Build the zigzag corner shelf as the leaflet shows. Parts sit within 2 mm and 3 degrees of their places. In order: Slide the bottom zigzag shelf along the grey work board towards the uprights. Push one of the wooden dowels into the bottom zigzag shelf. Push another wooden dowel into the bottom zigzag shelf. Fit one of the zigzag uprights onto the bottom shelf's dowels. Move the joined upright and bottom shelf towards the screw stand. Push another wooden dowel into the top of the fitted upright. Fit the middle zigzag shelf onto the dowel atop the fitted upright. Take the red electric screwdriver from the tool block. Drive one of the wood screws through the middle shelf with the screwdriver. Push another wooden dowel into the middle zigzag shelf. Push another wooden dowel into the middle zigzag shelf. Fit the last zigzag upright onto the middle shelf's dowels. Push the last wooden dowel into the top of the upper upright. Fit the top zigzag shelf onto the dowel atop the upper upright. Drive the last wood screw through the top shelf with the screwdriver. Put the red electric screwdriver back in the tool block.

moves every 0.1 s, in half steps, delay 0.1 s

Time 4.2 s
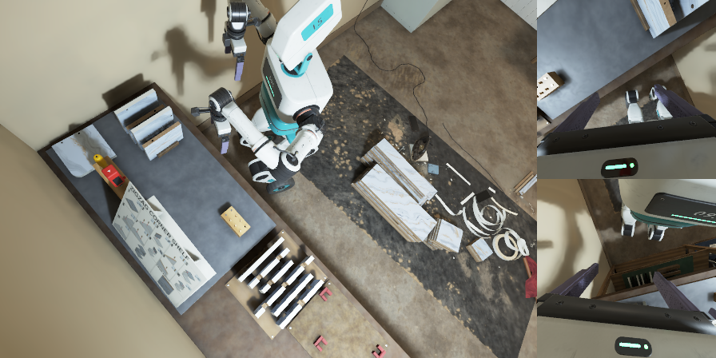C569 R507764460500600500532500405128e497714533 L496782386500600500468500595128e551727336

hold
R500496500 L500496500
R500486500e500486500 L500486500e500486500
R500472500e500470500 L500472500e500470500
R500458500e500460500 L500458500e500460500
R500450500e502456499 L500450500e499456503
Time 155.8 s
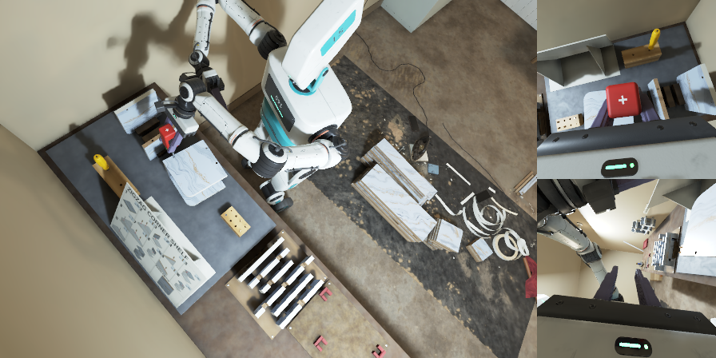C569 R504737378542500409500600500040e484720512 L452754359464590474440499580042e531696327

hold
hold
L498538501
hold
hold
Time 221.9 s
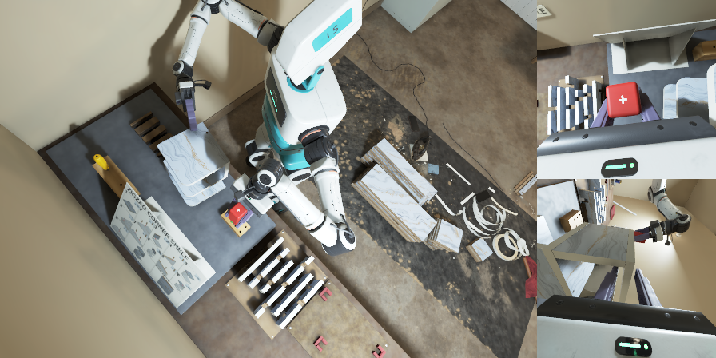C569 R475750374523500403500400500040e483724504 L511755296471590467425501567042e589719275

R473474603 L488566553501448502500e414468511
R473464603 L488564548501454502500e417470517
R474462596 L491560540503462501500
R479468575 L495550525503476501500
R486478552 L498538510500490500500
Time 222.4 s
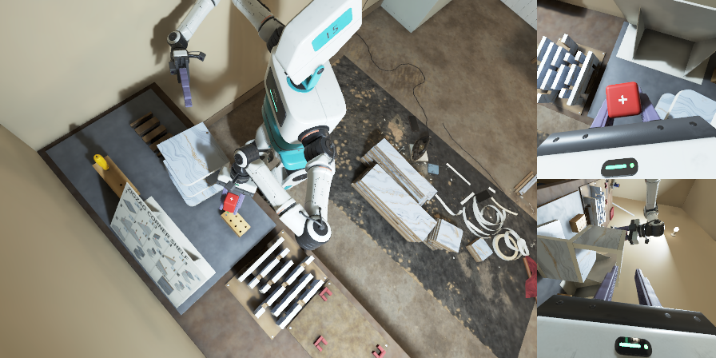C569 R468743401523500403500400500040e496719521 L508773308487590458405500531042e567711279

R493488526 L499520503
R497494508
L501498502
hold
hold
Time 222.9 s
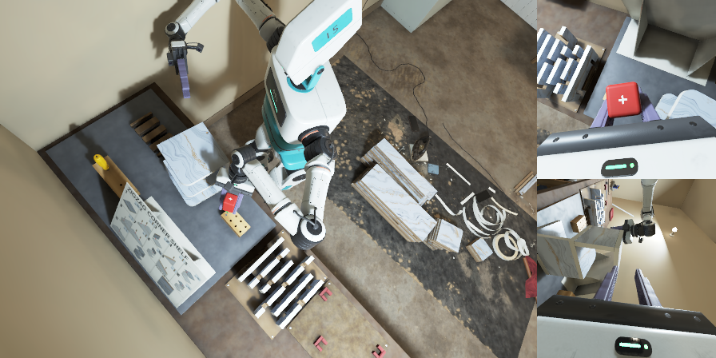C569 R467741406524500403500400500040e500719524 L508777309488590458404500529042e564713279

hold
L497516499
L496532500
L496534500
L498524501501502502500
L501516502
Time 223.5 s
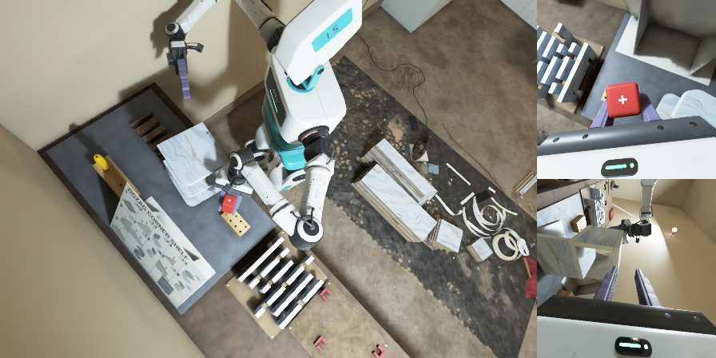C569 R466741405524500403500400500040e499719524 L507782309488590458404501529042e562715279

L501512502
L497506499
hold
L501504497
L504502498
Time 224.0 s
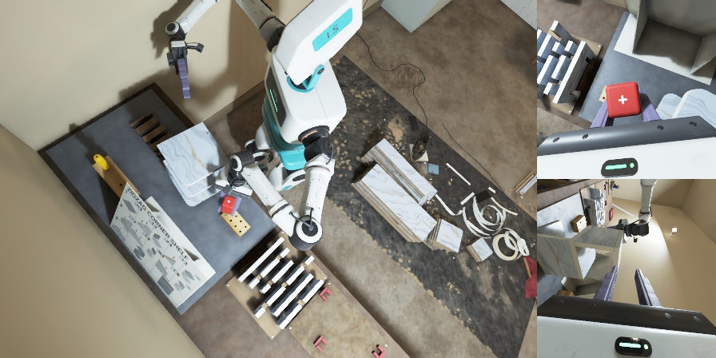C569 R467741406524500403500400500040e499719524 L507785309487590458404500529042e562716279

L505502502
L504502503
L500502504
L497502504
L498502501
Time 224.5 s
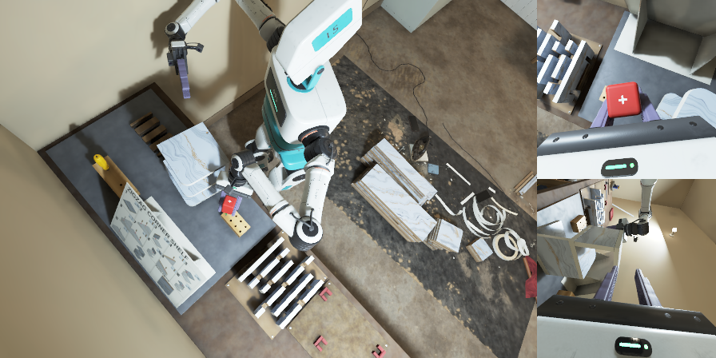C569 R467741406524500403500400500040e499719524 L507785309486590458404499529042e563716279

L499500498
L502484499
L502464499
L500444500
L497438499e505470506
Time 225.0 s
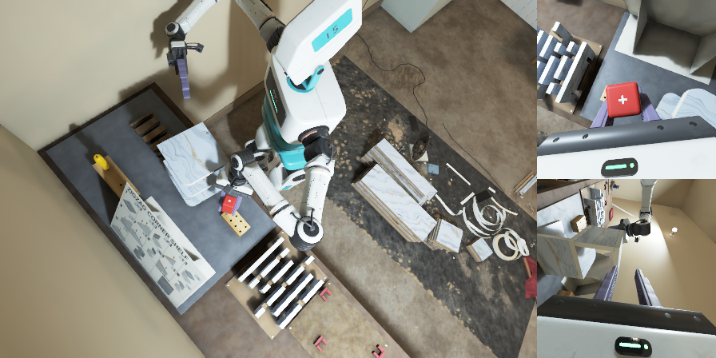C569 R466741405524500403500400500040e499719524 L507782309487590459404500529042e563715279

L498448501
L500464500
L500482500
L500494500
hold
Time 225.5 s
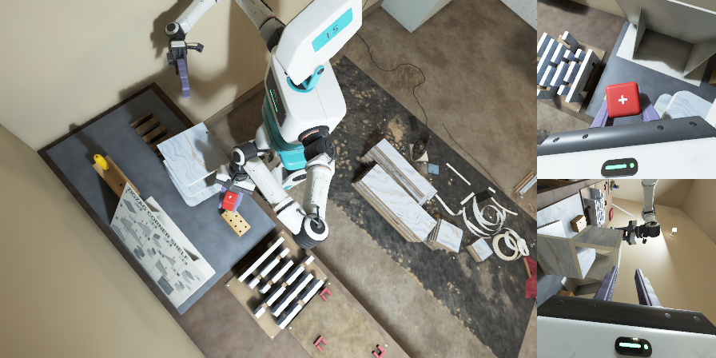C569 R467740406524500403500400500040e499719524 L507770309487590459404500529042e564710280

hold
R513480496 L500470504500506500500
R528458488 L497438508500514500500
R542436481 L494408519500530500500
R549424478 L491392527500546500500e522458509
R555416475 L491384531500554500500e530450512
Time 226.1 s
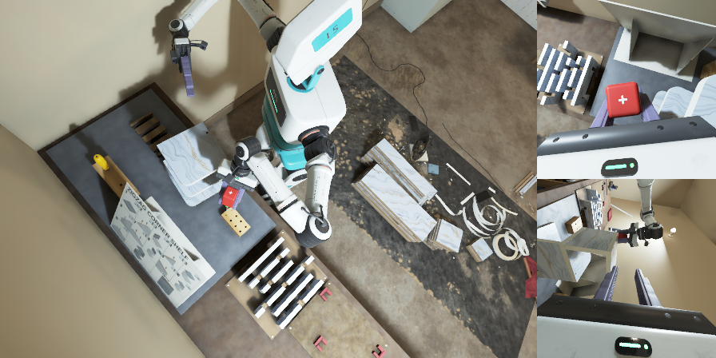C569 R472732403524500403500400500040e502717526 L506759311482590460409500541042e566707280

R559412475 L490382534500556500500e524458513
R559412475 L490382534500556500500e515466513
R555414475497500499500 L489382532500558500500e517460516
R551420477 L490382534498558501500e512458521
R548430480 L492382538498556501500e500462522
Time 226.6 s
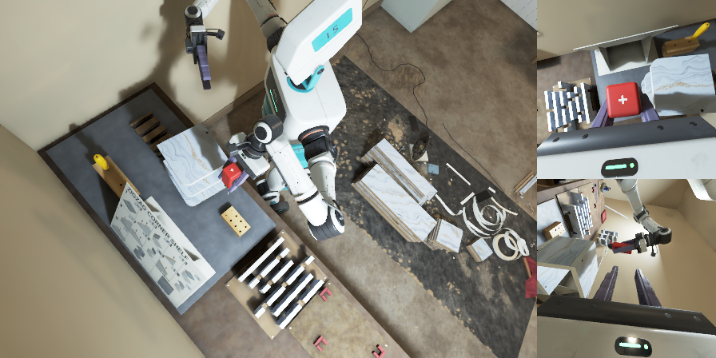C569 R487709396523500403500400500040e507709528 L504726320465590476442499582042e572695284

R538446486 L490392547498556501500e486464525
R524462490 L488408557500558500500e478466527
R511480495 L486434572500554500500e473470527
R504494498 L485458579498548501500e470476526
L486480572499538503500e472484521
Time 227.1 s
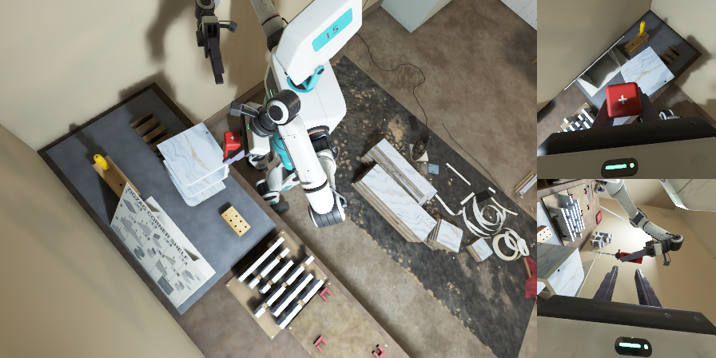C569 R496696392524500403500400500040e509703527 L501700334457590497492499600042e568685291

L492492555501526502500e479492512
L496498529500514500500e489496505
hold
L500500500502500499500
hold
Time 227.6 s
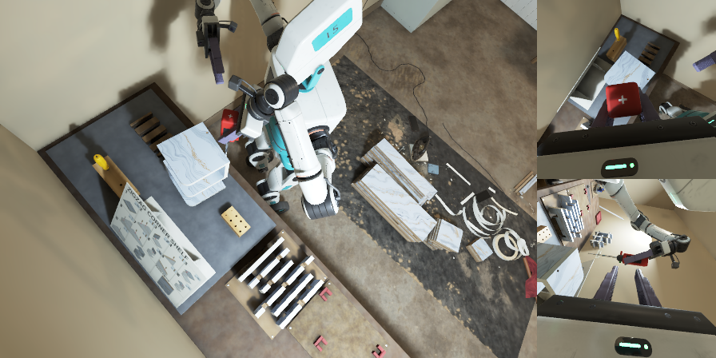C569 R496696392524500403500400500040e509703527 L499697346457590506514500599042e563682294

B500500499
B500500490
B500500474
R499500503 B500500458
L500498504 B500500445
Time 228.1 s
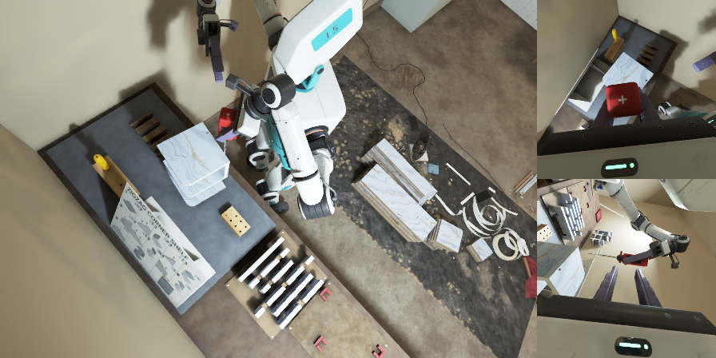C569 R495696395520500402500400500040e513703529 L497698349457590508517499599042e559683295

B500500438
R501500502 B500500438
L500498500 B500500443
B500500454
B500500470
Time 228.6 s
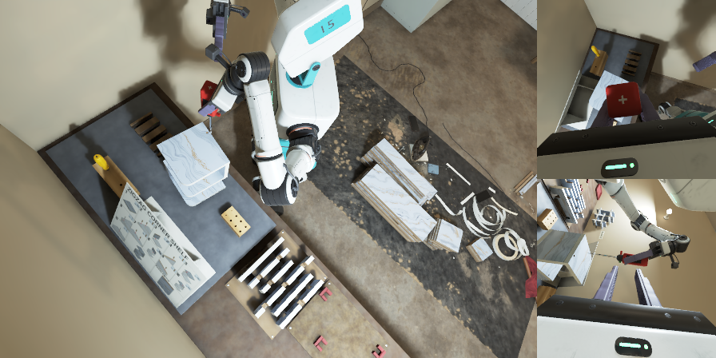C569 R493696415498500400500400500040e540703541 L485698369460590517538500593042e534683303

L501498497 B500500488
R500500496 L502498495
hold
hold
R501498502
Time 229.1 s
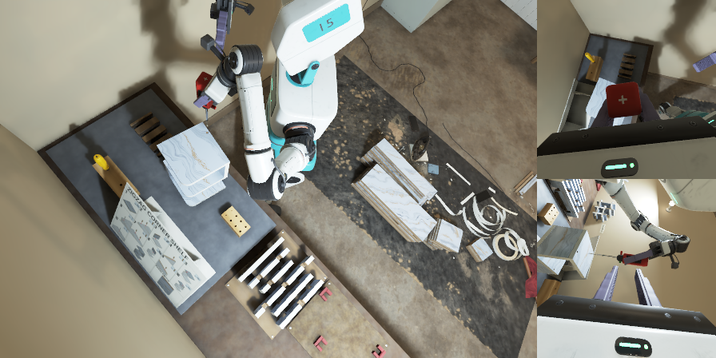C569 R493696419493500400500400500040e547703543 L482698374461590519543499590042e528683305

L501498502
hold
hold
L504510498
L505520497
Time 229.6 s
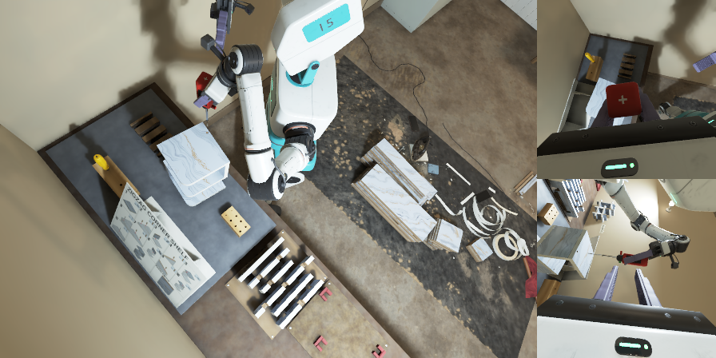C569 R493696419493500400500400500040e547703543 L483698374461590519543500590042e528683305

L503522496
L501518497
L500510500
hold
hold
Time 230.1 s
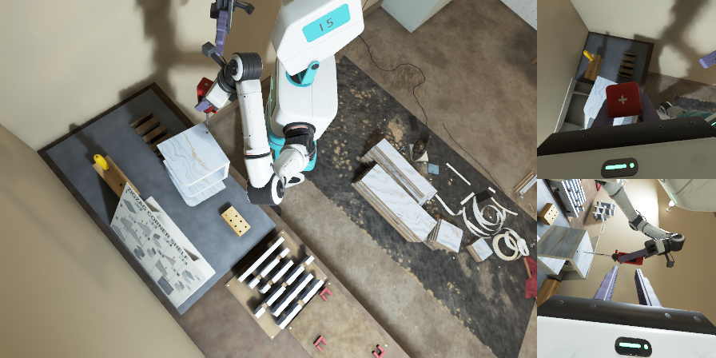C569 R493696419493500400500400500040e547703543 L483703374461590519543499590042e528686302

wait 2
L500512500498498501500
L498524501
L496526500
L497522499
L502522499
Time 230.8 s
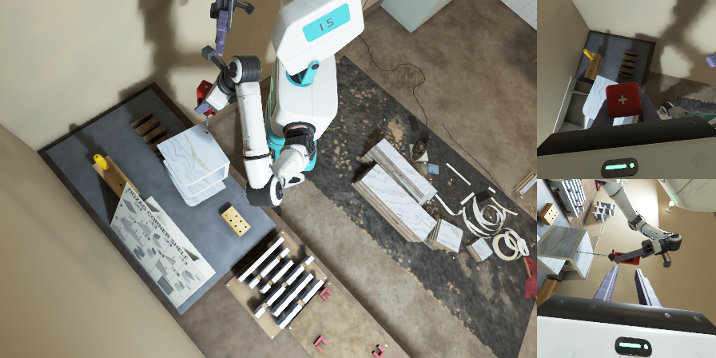C569 R493696419493500400500400500040e547703543 L482707374460590518542500591042e527687301

L503520501
L501512502
L501506502
L502506499
L502508499
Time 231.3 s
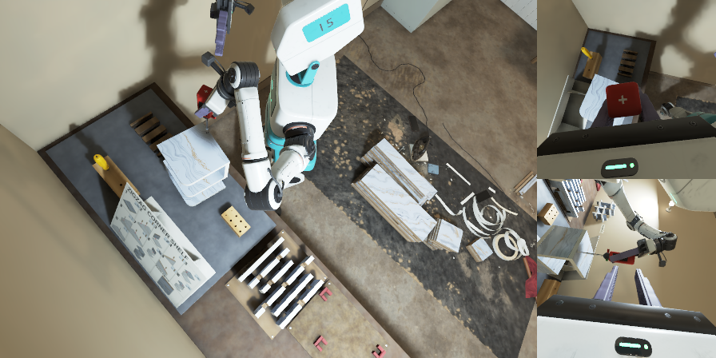C569 R493696419493500400500400500040e547703543 L482712374460590518542500591042e527689300

L500508500
L500506500
hold
hold
hold
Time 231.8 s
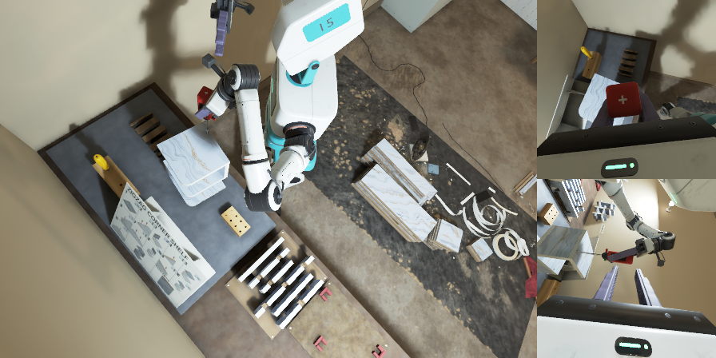C569 R493696419493500400500400500040e547703543 L483713374460590518542501591042e527690299

hold
hold
L500504500
L500510500
L500516500
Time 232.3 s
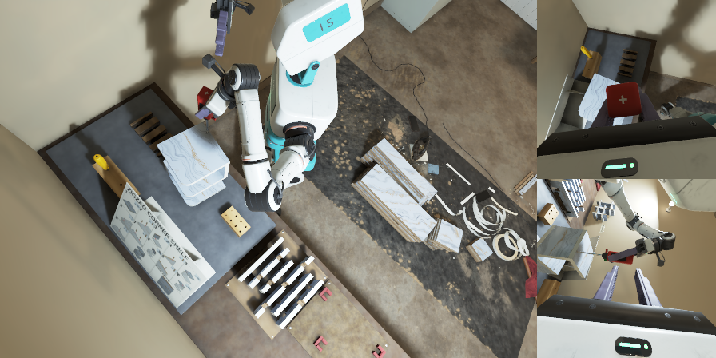C569 R493696419493500400500400500040e547703543 L483713374460590518542500591042e527690299

L500522500
L497526499
L497528499
L497530499
hold
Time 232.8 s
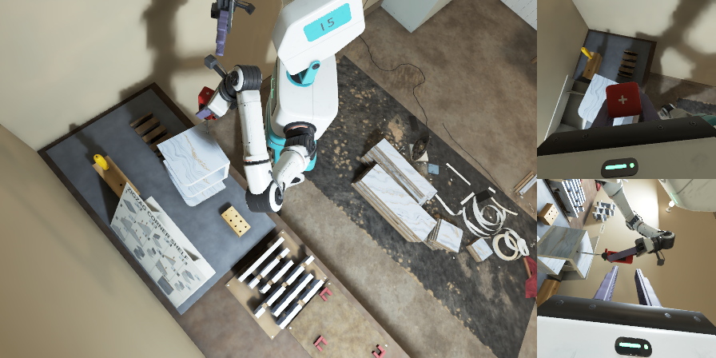C569 R494696419493500400501400500040e547703543 L483713374459589518542500591042e527691298

hold
hold
L496530500
hold
hold
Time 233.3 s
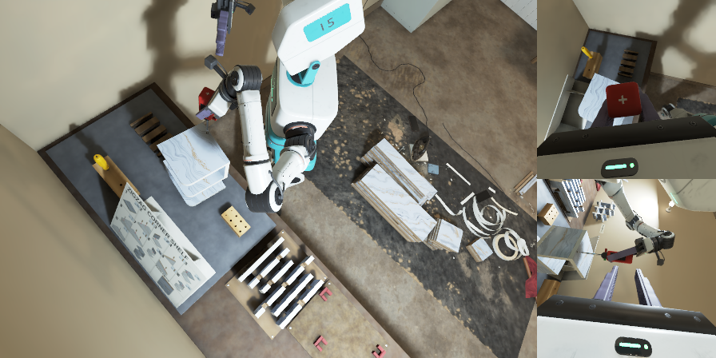C569 R494696419493500400500400500040e547703543 L483714374459589518541501591042e527691298

L496530500
hold
hold
L496530500
hold
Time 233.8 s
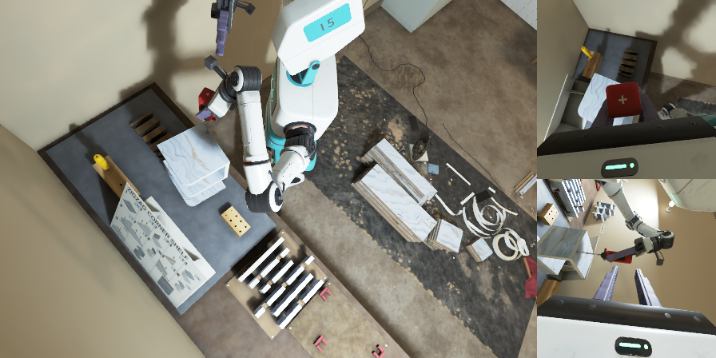C569 R494696419493500400501400500040e547703543 L483714374459589518541501591042e527691298

hold
L496530502
hold
hold
L496530500
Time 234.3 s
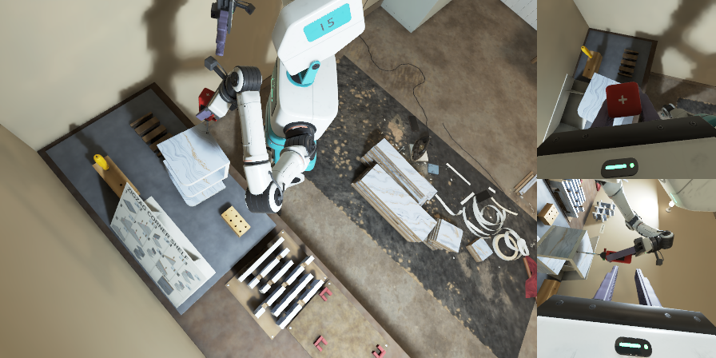C569 R494696419493500400501400500040e547703543 L483715374459589518541501591042e527691298

hold
hold
L496530502
hold
hold
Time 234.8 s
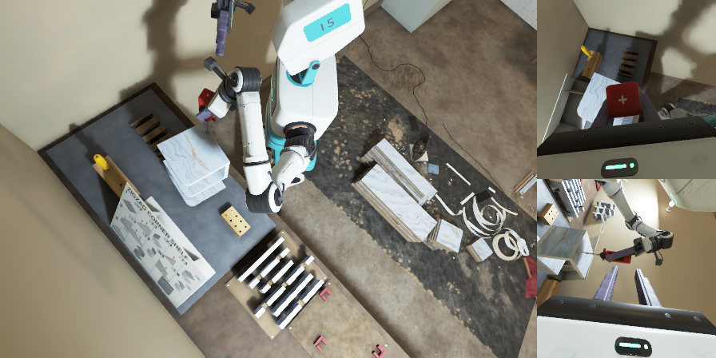C569 R494696419493500400501400500040e547703543 L483715374459589518541501591042e527692298

L496530500
hold
L496530500
hold
L496530502
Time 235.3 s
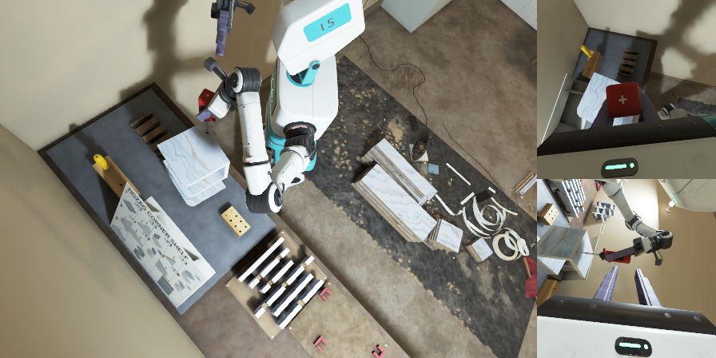C569 R494696419493500400501400500040e547703543 L483716374459589518541501591042e527692298

L496530502
hold
L496530500
L496530500
hold
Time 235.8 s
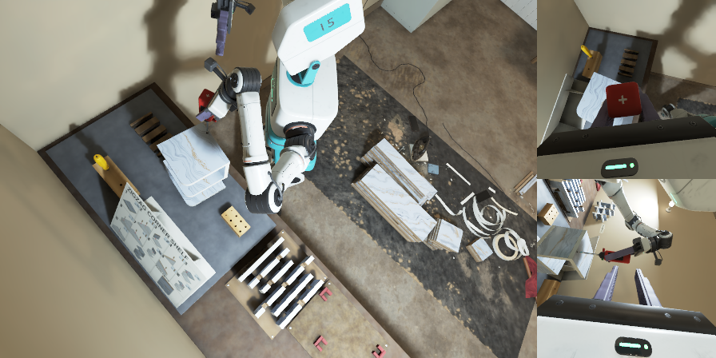C569 R494696419493500400501400500040e547703543 L483716374459589518541501591042e527692298

L496530502
L496530502
hold
L496530500
L496530500
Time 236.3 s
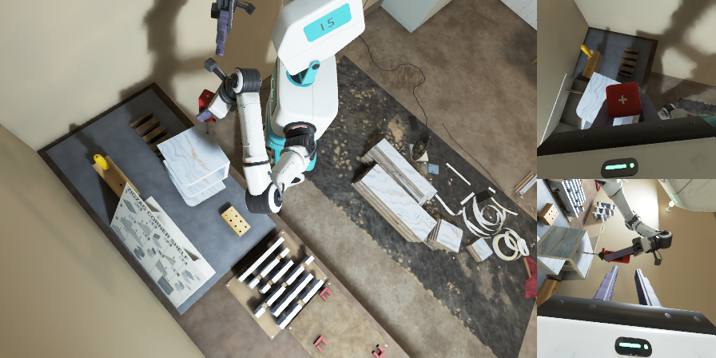C569 R494696419493500400501400500040e547703543 L483717374459589517541501591042e527692298

hold
L496530502
L496530502
L496530500
L496530500
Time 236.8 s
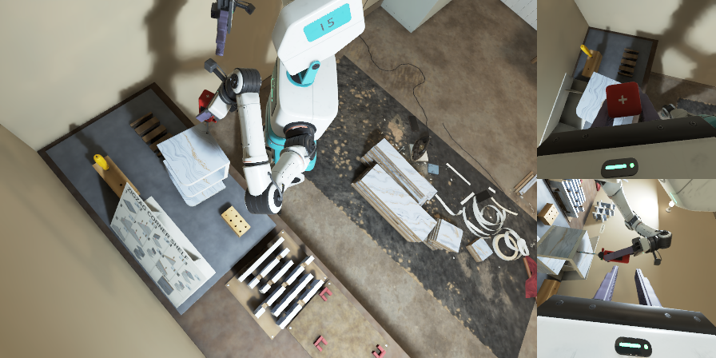C569 R494696419493500400501400500040e547703543 L483717374459589517540501591042e527692298

L496530500
L496530502
L496532502
hold
hold
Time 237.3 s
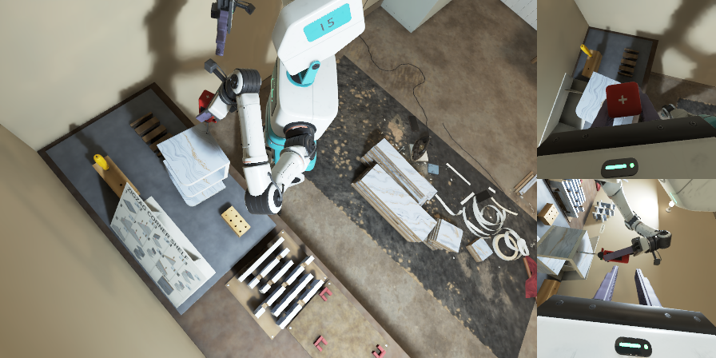C569 R494696419493500400501400500040e547703543 L483717374459589517540501592042e527692297

hold
L496530500
L496530500
hold
L496530502
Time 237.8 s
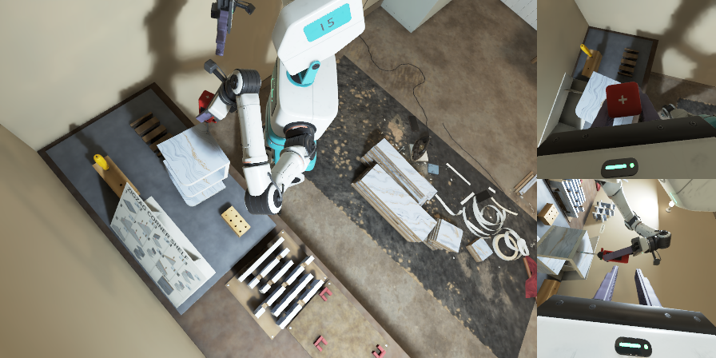C569 R494696419493500400501400500040e547703543 L483718374459589517540501592042e527693297

L496532502
hold
hold
hold
hold
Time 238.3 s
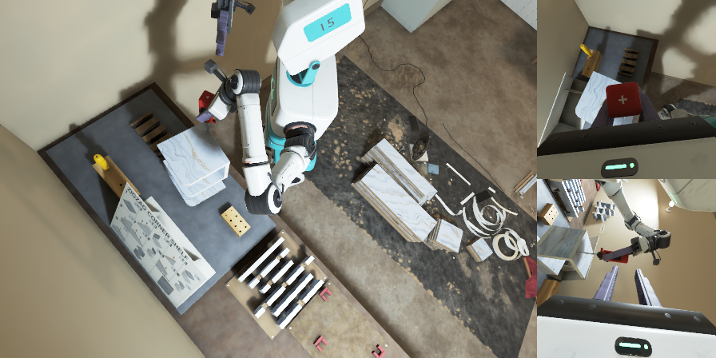C569 R494696419493500400501400500040e547703543 L483718374459589517540501592042e527693297

L496530500
L496532500
hold
hold
hold
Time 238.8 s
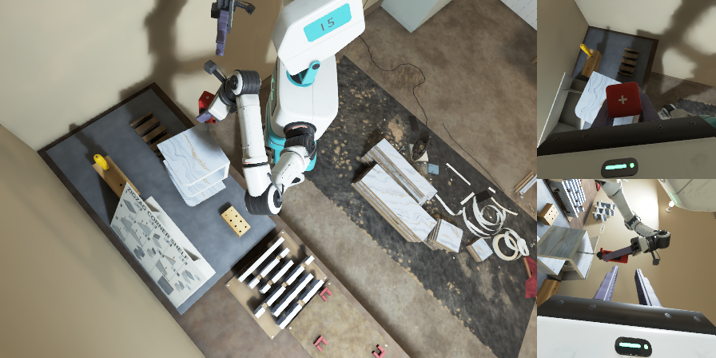C569 R494696419493500400501400500040e547703543 L483719374459589517540501592042e527693297

hold
L496532502
hold
hold
hold
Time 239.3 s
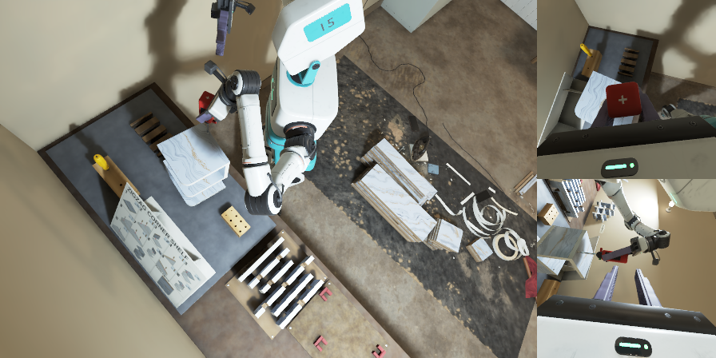C569 R494696419493500400501400500040e547703543 L483719374459589517540501592042e527693297

hold
hold
L496532502
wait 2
L496502500
L489474501500504496500
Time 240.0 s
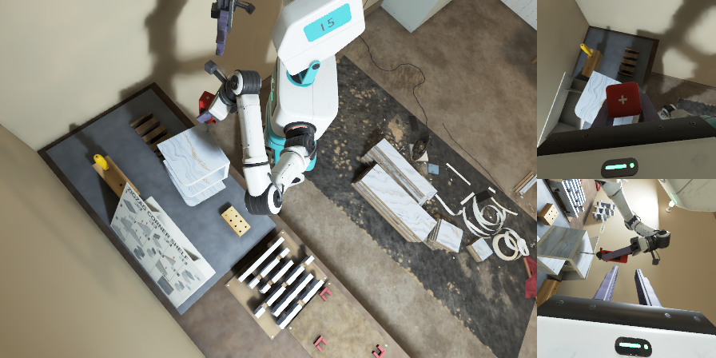C569 R494696419493500400501400500040e547703543 L483719374459590517540501592042e527693297

L458454501501492497500
L423452502499478503500
L394472503499470503500e469472549
L377490501501466502500e464478554
L372502494501464502500e461486555
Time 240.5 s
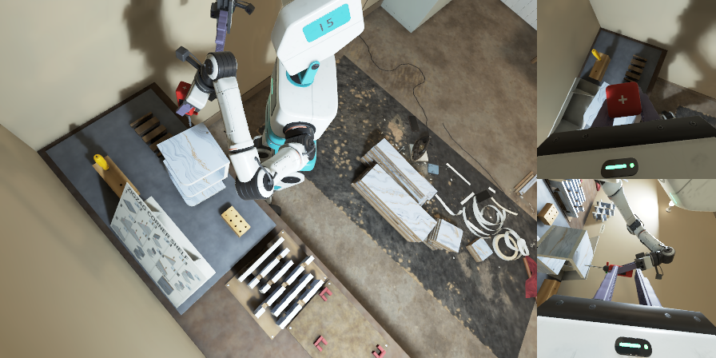C569 R493696419493500400500400500040e547703543 L464711374459591511526500597042e521688306

L374512489499462503500
L381528481500462504500
L388544468500460504500
L402560455499460503500
L415574446499460503500
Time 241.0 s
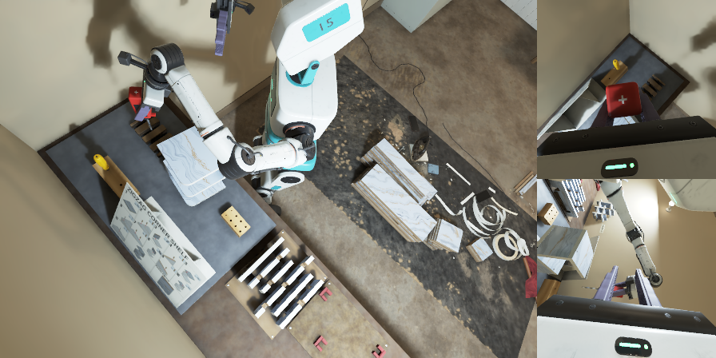C569 R493696419493500400500400500040e547703543 L432719369458590495490500599042e509688321

L429584439499462503500
L441590435501464502500
L447592433501464502500
L447592433501464502500
L447592435499466503500
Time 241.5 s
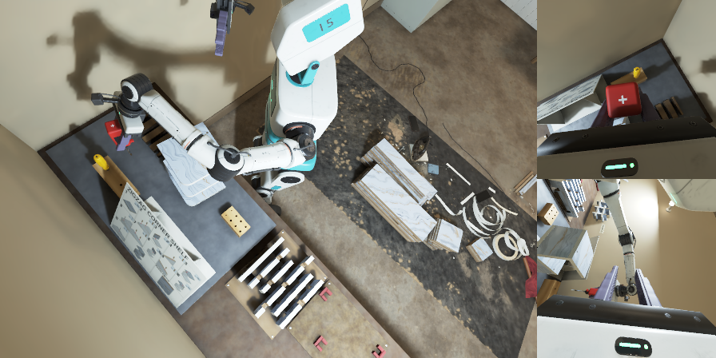C569 R493696419493500400500400500040e547703543 L414743351462590481456500590042e502698323

L448592436499466503500
L452588439501468502500
L458582447501472502500
L472568467498482501500
L487548487498492501500
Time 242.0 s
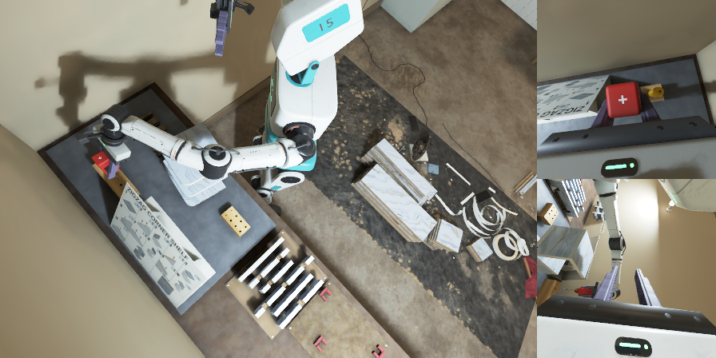C569 R493696419493500400500400500040e547703543 L402768336469590471432500574042e494711329

L496524497
hold
hold
hold
hold
L501512502
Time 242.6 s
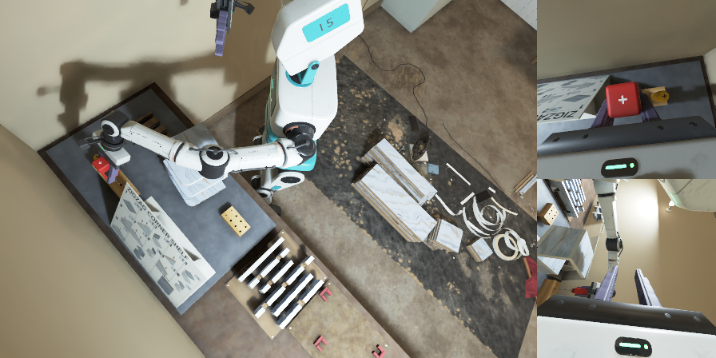C569 R493696419493500400500400500040e547703543 L400773335469590470431500572042e493715331

L500526504501500502500
L500530504
L499524503
L500530500
L500540500
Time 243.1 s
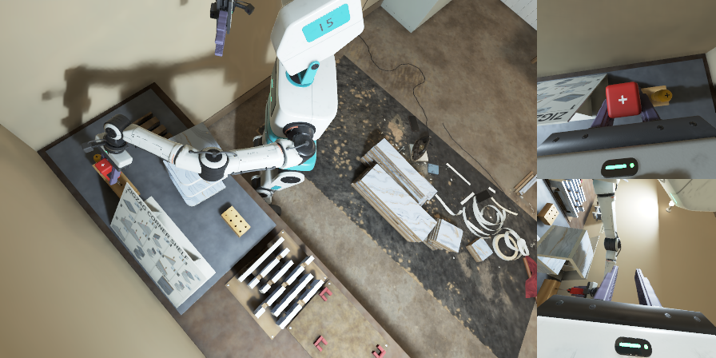C569 R493696419493500400500400500040e547703543 L400779335468590470431500572042e493717330

L501546502
L501546502e496512502
L500544500e496516502
L501536502e496514502
L500520500e498510501
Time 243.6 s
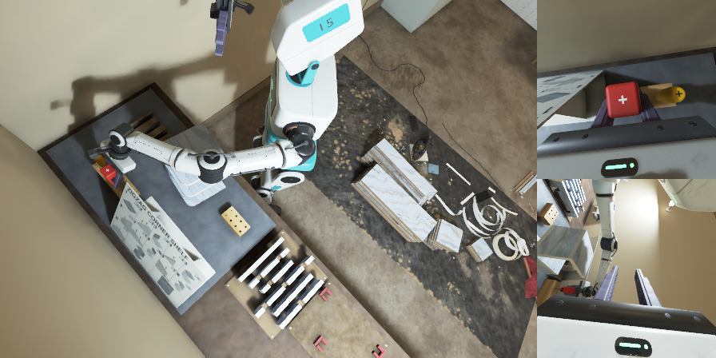C569 R493696419493500400500400500040e547703543 L400792335468590470431500572042e492722330

L501504502
hold
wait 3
L500498500500500500528
hold
hold
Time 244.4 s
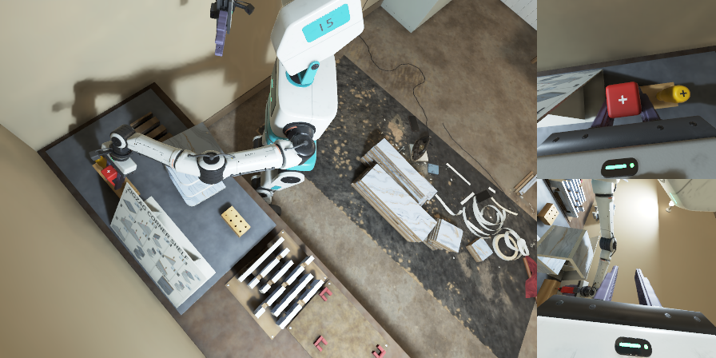C569 R493696419493500400500400500040e547703543 L400794335468590470431500572042e492724330

hold
hold
hold
hold
hold
L500474500
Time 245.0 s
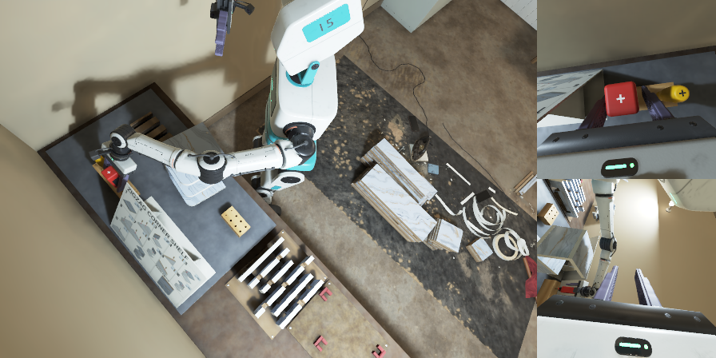C569 R493696419493500400500400500040e547703543 L400794335468590470431500572070e492723330

L500446500
L500426500
L502420499
L500418500
L500418500
